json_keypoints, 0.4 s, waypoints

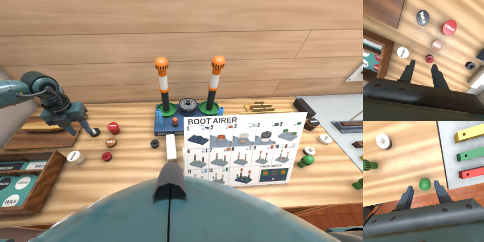R 243 -720 91, 21 1 -98, -2 -100 -1, 52. L 459 362 173, 0 1 -100, 20 -98 -1, 42. Base. Head -3 49. Camera 106 -4 613, 65 -4 -76, -6 -100 0
{"right": {"points": [218.2, -720.4, 208.7, 244.0, -683.4, 91.8, 242.8, -755.8, 91.0]}, "left": {"points": [458.8, 361.1, 292.6, 464.8, 331.9, 172.3, 452.6, 392.5, 172.9]}, "base": [0.0, 0.0, 0.000], "head": [-0.059, 0.860]}

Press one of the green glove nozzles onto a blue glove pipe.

{"right": {"points": [217.4, -721.8, 160.5, 243.2, -685.0, 43.5, 241.9, -757.4, 42.8]}, "left": {"points": [458.8, 360.3, 292.5, 465.1, 331.3, 172.2, 453.0, 391.9, 172.8]}, "base": [0.1, -0.2, 0.000], "head": [-0.060, 0.859]}
